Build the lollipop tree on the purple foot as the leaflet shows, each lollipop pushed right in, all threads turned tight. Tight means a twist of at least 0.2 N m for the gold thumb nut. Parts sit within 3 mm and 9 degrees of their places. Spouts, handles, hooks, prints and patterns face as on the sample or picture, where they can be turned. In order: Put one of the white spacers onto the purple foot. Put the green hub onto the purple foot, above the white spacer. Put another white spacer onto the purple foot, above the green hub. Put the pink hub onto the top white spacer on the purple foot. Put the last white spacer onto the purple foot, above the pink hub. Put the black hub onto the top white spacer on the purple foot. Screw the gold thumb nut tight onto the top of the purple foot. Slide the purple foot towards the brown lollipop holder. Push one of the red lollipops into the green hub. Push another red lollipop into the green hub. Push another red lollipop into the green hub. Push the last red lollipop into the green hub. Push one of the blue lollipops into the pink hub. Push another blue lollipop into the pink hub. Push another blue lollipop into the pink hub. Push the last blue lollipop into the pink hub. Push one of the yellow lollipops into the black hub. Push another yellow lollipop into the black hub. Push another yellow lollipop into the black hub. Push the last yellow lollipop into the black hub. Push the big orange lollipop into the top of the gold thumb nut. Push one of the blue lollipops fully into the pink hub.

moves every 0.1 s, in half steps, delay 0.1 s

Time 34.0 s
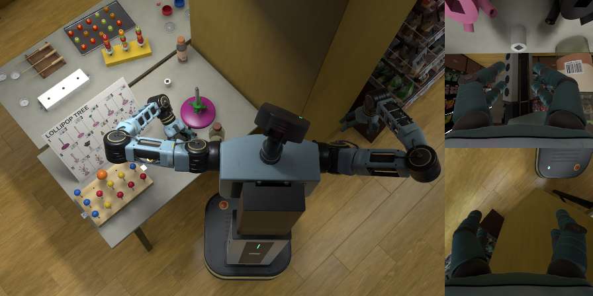C568 R644914437500600500400500500112t519434631i519566631m481566631r481434631e662832367 L475950426547568444577500564042t518529631i519471631m481471631r481529631e421876396

hold
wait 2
L502512497
L505526494
L510548487
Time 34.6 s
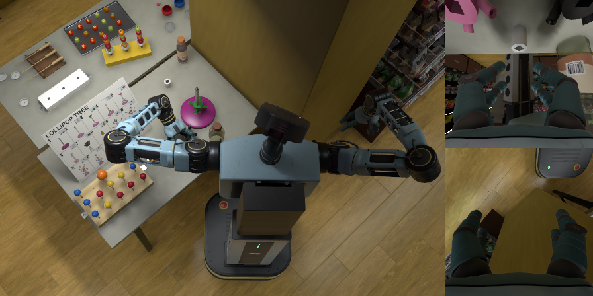C568 R644914437500600500400500500112t519434631i519566631m481566631r481434631e662832367 L475951425547568444577500564042t518529631i519471631m481471631r481529631e421876396

L512564484
L512564484
L510554487t500494500i500506500m500506500r500494500
L507536491t500488500i500513500m500512500r500488500
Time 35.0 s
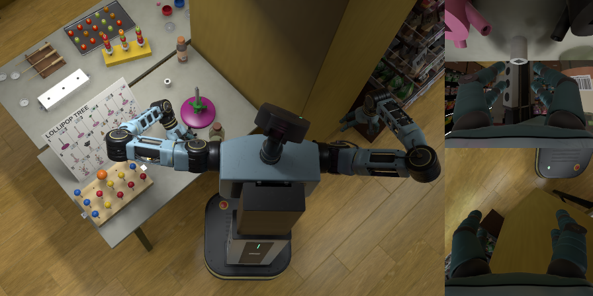C568 R644914437500600500400500500112t519434631i519566631m481566631r481434631e662832367 L476959424547568443577500564042t518529631i519471631m481471631r481529631e422879399

Lt500487500i500513500m500512500r500488500
Lt500497499i500503499m500503499r500497499
Lt501491496i500515494m500513495r500487495
Lt501479490i500533483m500529485r500471485
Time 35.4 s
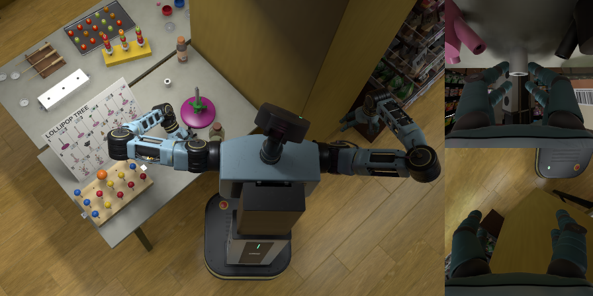C568 R645914437500600500400500500112t519434631i519566631m481566631r481434631e662832367 L477963423547568443577500564026t518520632i519478632m481481631r481519631e423880400

Lt500469483i500545469m500541472r500459472
Lm500530478r500470478
L498496499t500469483i500546467m500528479r500472479
L498486499t500470484
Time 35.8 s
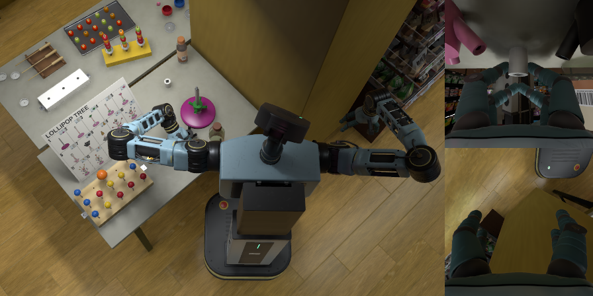C568 R644914437500600500400500500112t519434631i519566631m481566631r481434631e662832367 L477964423547568444577500564022t518518629i519480631m481495625r481505625e423880400

L500468500
L502438504502496501500
L503406512502492501500
L506376535502482501500
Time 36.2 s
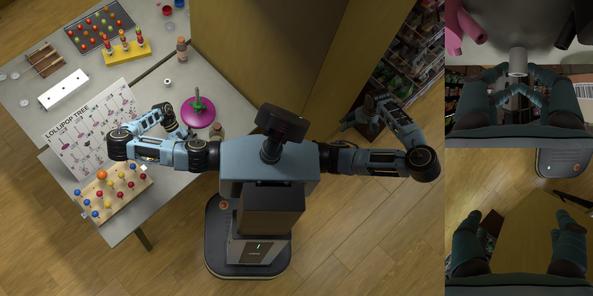C568 R644914437500600500400500500112t519434631i519566631m481566631r481434631e662832367 L477960423547568444577500564022t518518629i519480631m481495625r481505625e422879398

L510356556502474501500
L514350579502466501500
L519350593502460501500
L522356606500456500500
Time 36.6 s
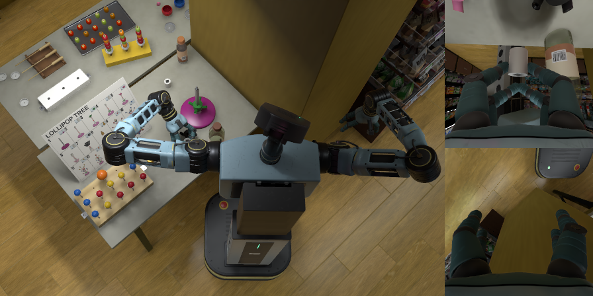C568 R644914437500600500400500500112t519434631i519566631m481566631r481434631e662832367 L479937433553570452567500574022t518518629i519480631m481495625r481505625e421872393

L523360614498452499500
L524368622500452497500e505496549
L524374628498454496500e509496563
L526384632499458494500e515494578
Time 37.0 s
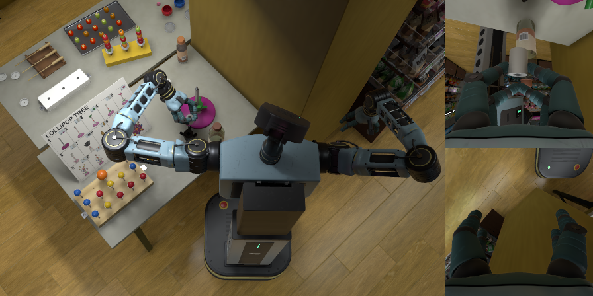C568 R644914437500600500400500500112t519434631i519566631m481566631r481434631e662832367 L482916451563570467547500588022t518518629i519480631m481495625r481505625e421872399

L525398631499462494500
L524422615498472496500
L520452594500480497500
L515484562500488497500
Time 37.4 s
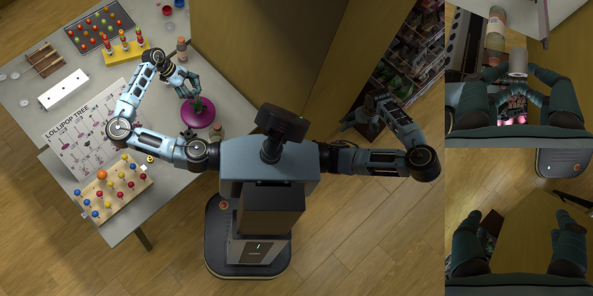C568 R644914437500600500400500500112t519434631i519566631m481566631r481434631e662832367 L486902468569569478531500595022t518518629i519480631m481495625r481505625e424871408

L509508535501492498500
L505516514
L502512504
hold
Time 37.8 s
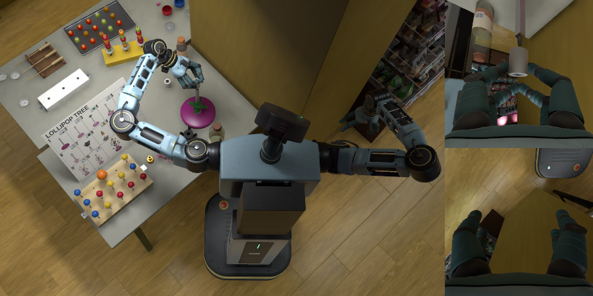C568 R645914437500600500400500500112t519434631i519566631m481566631r481434631e661832367 L487901476571568481526500597022t518518629i519480631m481495625r481505625e426872414

hold
hold
hold
L498502499497504500500
L500506500496508502500
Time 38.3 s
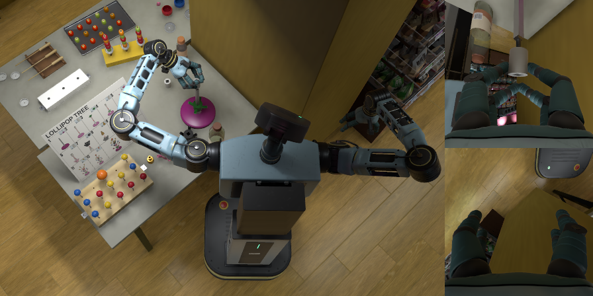C568 R645914437500600500400500500112t519434631i519566631m481566631r481434631e661832367 L488902477571568481526500597022t518518629i519480631m481495625r481505625e426872414

L500514500494510501500t500471485i500547466
L502522501496508502500
L501530498496506502500
L501538498
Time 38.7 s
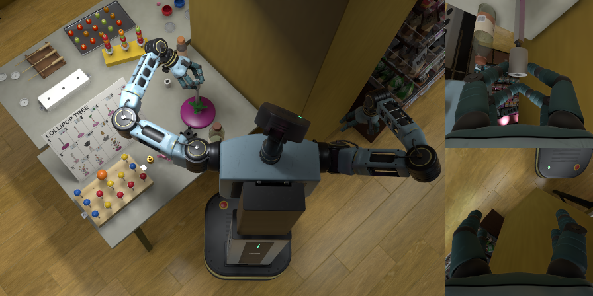C568 R645914437500600500400500500112t519434631i519566631m481566631r481434631e661832367 L488904477569568476530503595022t518518629i519480631m481495625r481505625e428873417

L500552497
L501564498
L501582498
L501596498
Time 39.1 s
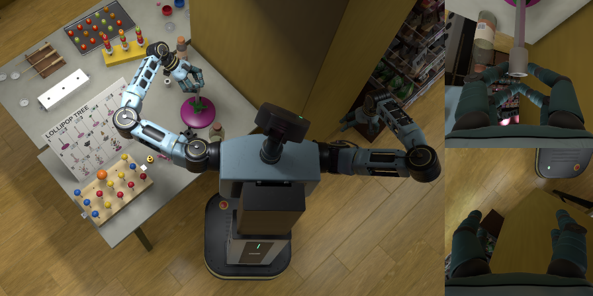C568 R645914437500600500400500500112t519434631i519566631m481566631r481434631e661832367 L488913477569568475531504595022t518518629i519480631m481495625r481505625e428874417

L500606497
L498608499
L498602499e508520509
L500594497e510520513
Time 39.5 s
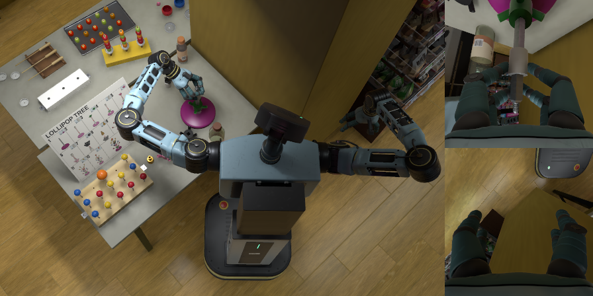C568 R644914437500600500400500500112t519434631i519566631m481566631r481434631e661832367 L488929477569568475531504595022t518518629i519480631m481495625r481505625e429879418

L500574497
L500554497t500477490i500539477m500522485r500478485
L501532498t500492498i500515495m500508496r500492496
Lt500501500i500499500m500499500r500501500
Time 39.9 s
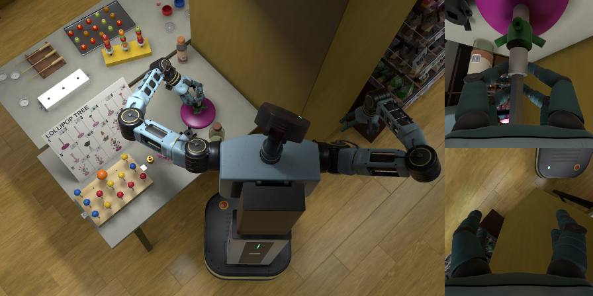C568 R644914437500600500400500500112t519434631i519566631m481566631r481434631e661832367 L488940477569568475531504595022t518518630i519480631m481495625r481505625e430882420

Lt500503500i500497500m500497500r500503500
Lt500505500i500496500m500496500r500504500
L498498499t500511500i500491499m500484503r500516503
Lt500509501i500492500m500482505r500518505
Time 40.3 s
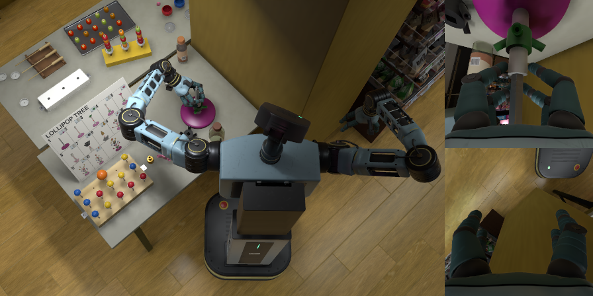C568 R645914437500600500400500500112t519434631i519566631m481566631r481434631e661832367 L488942477569568475531504595031t518523630i519475631m481491626r481509626e431882420

Lt500505501i500496500m500484504r500517504
Lm500490502
L498496499m500494501r500506501
L492490501m500496501
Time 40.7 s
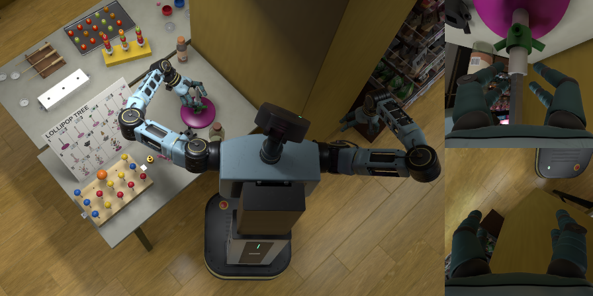C568 R644914437500600500400500500112t519434631i519566631m481566631r481434631e661832367 L488941477569568475531504595043t518530631i519470631m481474630r481527630e431882420

L479478504
L457456510
L435436515t500506500i500494500m500493500r500507500
L425426515
